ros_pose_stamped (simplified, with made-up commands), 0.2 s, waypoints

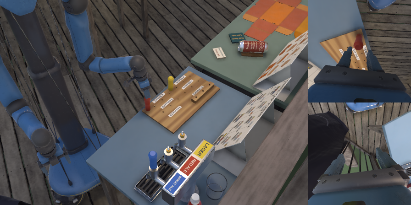R 474 -167 152, 0 0 -100, 0 100 0, 94. L 318 397 145, 3 13 -99, -97 24 0, 45. Base. Camera 1289 -133 1341, -56 33 -76, 54 84 -4
right_pose: {position: {x: 0.4740, y: -0.1667, z: 0.1521}, orientation: {x: 0.000, y: 1.000, z: 0.001, w: 0.002}}
right_gripper: {position: 0.0940}
left_pose: {position: {x: 0.3178, y: 0.3966, z: 0.1447}, orientation: {x: -0.613, y: 0.787, z: 0.042, w: 0.055}}
left_gripper: {position: 0.0453}
base: {forward: 0.0000, left: 0.0000, turn_left: 0.000}

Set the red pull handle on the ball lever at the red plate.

right_pose: {position: {x: 0.4775, y: -0.1650, z: 0.1506}, orientation: {x: 0.000, y: 1.000, z: 0.000, w: 0.000}}
left_pose: {position: {x: 0.3214, y: 0.3984, z: 0.1428}, orientation: {x: -0.613, y: 0.787, z: 0.043, w: 0.053}}
base: {forward: -0.0007, left: -0.0004, turn_left: 0.000}
